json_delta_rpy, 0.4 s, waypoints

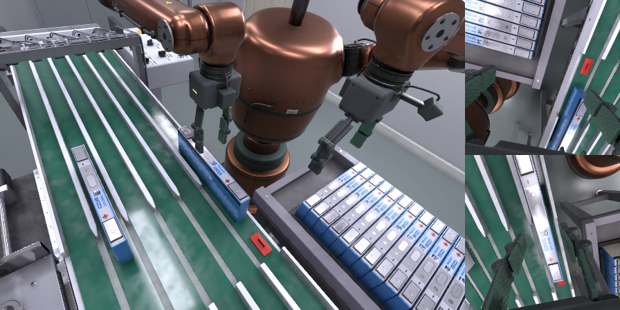R 569 -187 165, 0 0 -100, -71 71 0, 58. L 624 94 233, 0 0 -100, 71 -71 0, 138. Camera 1017 -113 577, -70 -2 -71, -15 98 11

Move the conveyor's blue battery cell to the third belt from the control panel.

{"right": {"position": {"x": -0.3, "y": -0.1, "z": -65.6}}, "left": {"position": {"x": 0.1, "y": -0.1, "z": -0.1}}}
